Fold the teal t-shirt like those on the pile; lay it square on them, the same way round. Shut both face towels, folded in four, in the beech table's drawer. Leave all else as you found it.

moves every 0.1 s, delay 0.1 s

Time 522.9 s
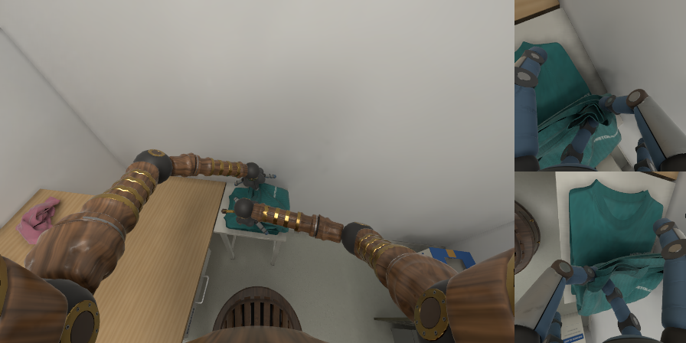C552 R489737361504594534573474564002t500486675i615500677m501507673r373500672e584656301 L496736417504590544480458588000t500511673i615500677m495491671r377500675e420613341 E500552

R487509500501499500500 L487509500
R487509500 L487509500500499499500
R488509499 L487509501
R489509499500499500500 L487509500
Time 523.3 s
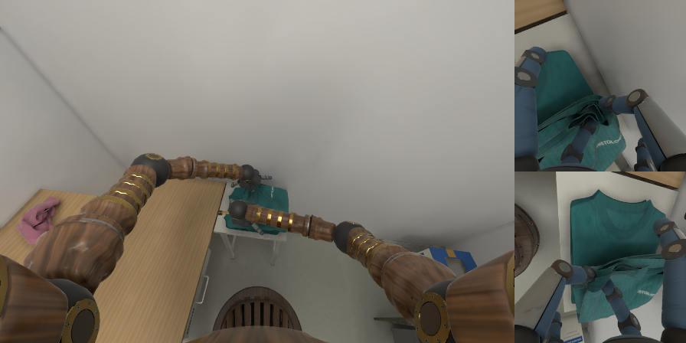C552 R484741362504594534572473564002t500486675i615500677m501507673r373500672e577657302 L490741417504590544479458588000t500511673i615500677m495491671r377500675e417615340 E500552

R489509500 L488509500
R489508500e488498506 L488508500
R489508500e488498506 L489508500
R490508500e488498504 L489508501501499500500
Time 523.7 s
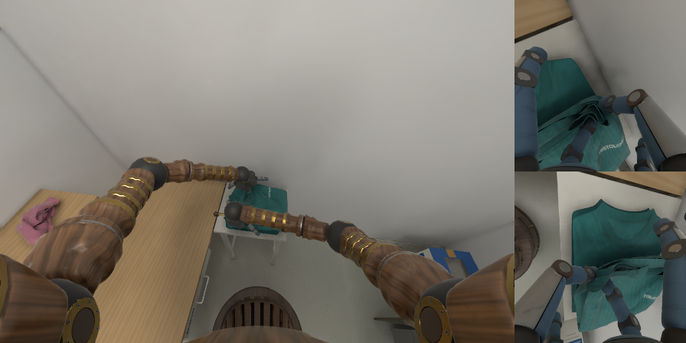C552 R479746362504594534571473565002t500486675i615500677m501507673r373500672e572657304 L484745418505590543478459588000t500511673i615500677m495491671r377500675e415617338 E500552

R490509499500499501500 L490508500
R491508499 L491508499
R491508499 L491509499
R492508500500500500500 L491509500
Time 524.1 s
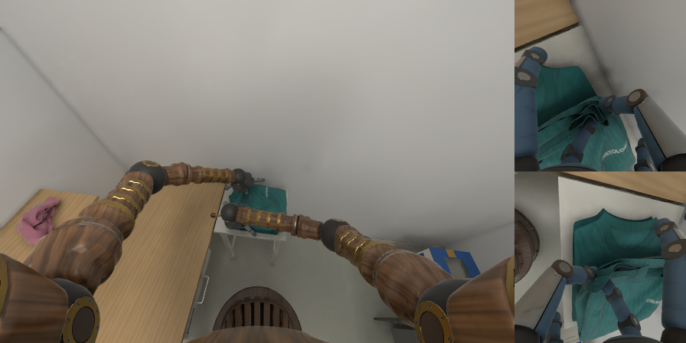C552 R474750362504594534571474565002t500486675i615500677m501507673r373500672e567657304 L480750418504590544477458588000t500511673i615500677m495491671r377500675e414620336 E500552

R492509499 L491508500
R492508499 L491508500
R492508500 L492508500
R493508499 L493507499
